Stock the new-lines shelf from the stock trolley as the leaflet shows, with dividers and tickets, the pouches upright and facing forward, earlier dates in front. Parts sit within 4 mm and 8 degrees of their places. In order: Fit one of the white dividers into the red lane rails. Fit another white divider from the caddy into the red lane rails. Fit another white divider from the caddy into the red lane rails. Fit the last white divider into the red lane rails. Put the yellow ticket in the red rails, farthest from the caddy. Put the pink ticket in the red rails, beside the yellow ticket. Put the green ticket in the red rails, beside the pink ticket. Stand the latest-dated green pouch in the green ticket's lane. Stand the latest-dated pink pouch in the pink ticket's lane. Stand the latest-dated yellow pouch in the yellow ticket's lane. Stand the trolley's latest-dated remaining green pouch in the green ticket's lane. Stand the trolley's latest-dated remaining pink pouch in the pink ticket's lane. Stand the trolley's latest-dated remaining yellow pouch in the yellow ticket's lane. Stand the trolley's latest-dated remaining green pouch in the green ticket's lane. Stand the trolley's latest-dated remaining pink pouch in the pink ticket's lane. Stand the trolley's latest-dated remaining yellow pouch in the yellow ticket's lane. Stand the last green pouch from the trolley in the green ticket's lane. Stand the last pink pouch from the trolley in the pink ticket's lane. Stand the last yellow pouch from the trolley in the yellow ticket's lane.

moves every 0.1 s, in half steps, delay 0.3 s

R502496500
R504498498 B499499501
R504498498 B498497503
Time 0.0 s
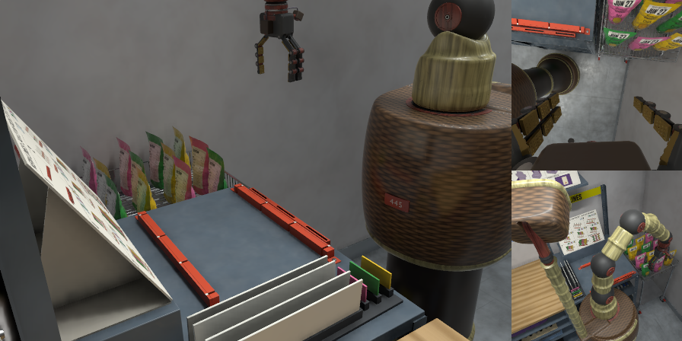C523 R512578598500600501435499576132e568437544

B495493507
B493490511
B490486515
B488483519
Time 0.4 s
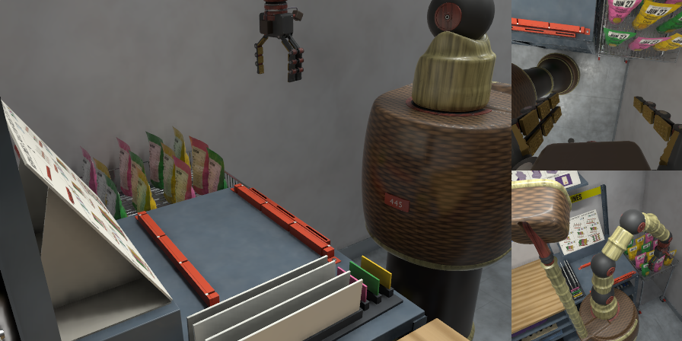C523 R511578598500600501434499575132e567437546

B485479522
B483476525
B481473528
B479470531
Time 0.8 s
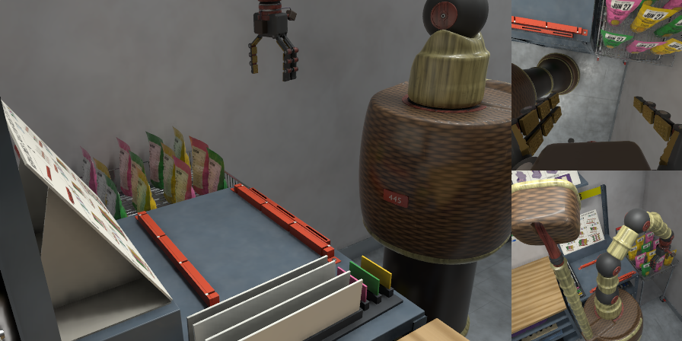C523 R507578602500600500431500572132e565437552

B478468534
B476465536
B475463538
B474461540
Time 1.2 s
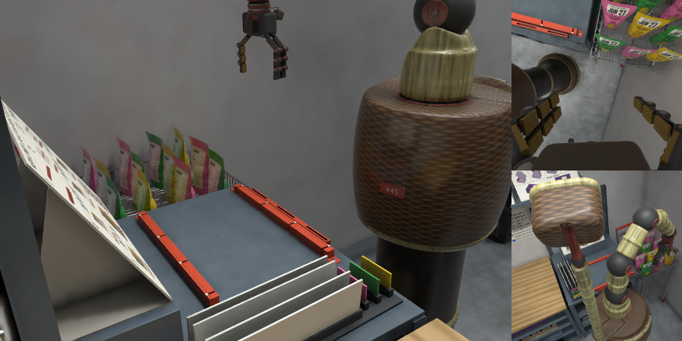C523 R498578607500600500425500566132e560437562

B473460542
B472459543
B472459544
B472458544
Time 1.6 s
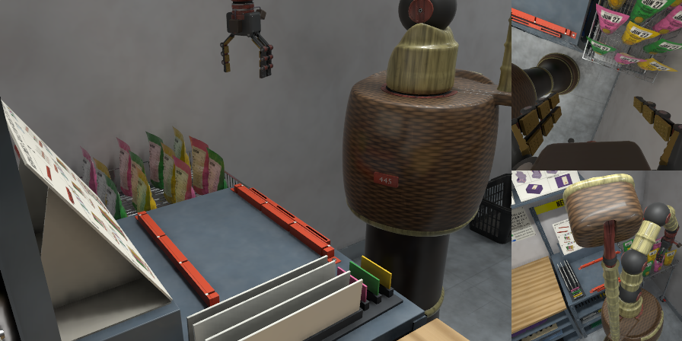C523 R484578613500600500417500556132e553437574

B471457544
B471457544
B472458544
B472460543
